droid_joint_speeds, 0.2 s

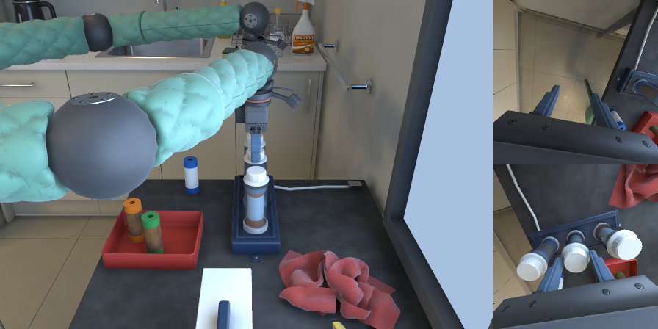R joints 94 6 -96 74 -85 86 -105, 848 194 968, 0 0 -100, -12 -99 0, 50. L joints 84 57 -76 79 85 -97 15, 879 543 1001, 0 0 -100, -10 -100 0, 60. Torso joints 633. Camera 743 -679 1416, 8 87 -48, 100 -9 0

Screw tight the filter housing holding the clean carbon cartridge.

[0.00, 0.00, 0.00, 0.00, 0.00, 0.00, -0.04, 0.55, 0.00, 0.00, 0.00, 0.00, 0.00, 0.00, 0.00, 0.46, 0.000]
